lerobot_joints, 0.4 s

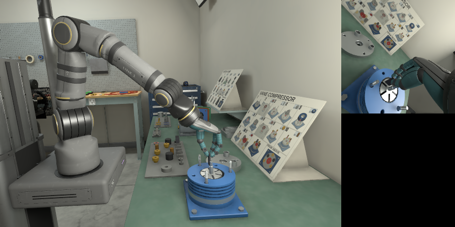R joints 51 7 36 124 30 15 -44, 481 -80 133, 4 0 -100, 100 0 4, 0, tips 13 33 104, 20 45 105, 5 45 105. Torso joints 487. Base. Camera 363 -629 368, 2 98 -20, 100 -2 -4
{"j1.pos": 51.5, "j2.pos": 6.6, "j3.pos": 35.7, "j4.pos": 123.6, "j5.pos": 29.5, "j6.pos": 15.0, "j7.pos": -43.6, "grip.pos": 0, "thumb_x.pos": 12.7, "thumb_y.pos": 32.6, "thumb_z.pos": 104.4, "index_x.pos": 19.7, "index_y.pos": 45.5, "index_z.pos": 105.4, "middle_x.pos": 5.4, "middle_y.pos": 45.4, "middle_z.pos": 105.0, "t1.pos": 487.4, "forward.pos": 0.0, "left.pos": 0.0, "turn_left.pos": 0.0}

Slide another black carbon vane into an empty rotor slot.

{"j1.pos": 50.1, "j2.pos": 7.4, "j3.pos": 34.6, "j4.pos": 123.4, "j5.pos": 27.0, "j6.pos": 14.7, "j7.pos": -41.2, "grip.pos": 0, "thumb_x.pos": 13.7, "thumb_y.pos": 39.3, "thumb_z.pos": 102.6, "index_x.pos": 19.2, "index_y.pos": 42.7, "index_z.pos": 104.6, "middle_x.pos": 5.1, "middle_y.pos": 42.4, "middle_z.pos": 103.5, "t1.pos": 487.4, "forward.pos": 0.0, "left.pos": 0.1, "turn_left.pos": 0.0}
